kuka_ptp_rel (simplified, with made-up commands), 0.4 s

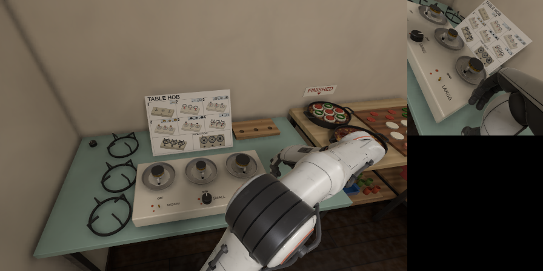R joints 66 19 91 11 91 -131, 393 -424 119, -1 1 -100, 89 45 0, 48, tips 21 32 177, 34 101 178, 9 101 178, -14 57 94, -30 55 85. Torso joints 373. Base. Camera 9 -21 762, 73 -15 -67, -21 -98 0

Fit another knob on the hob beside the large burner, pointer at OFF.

PTP_REL {A1 2.83, A2 7.47, A3 -4.67, A4 3.66, A5 -5.93, A6 3.44}
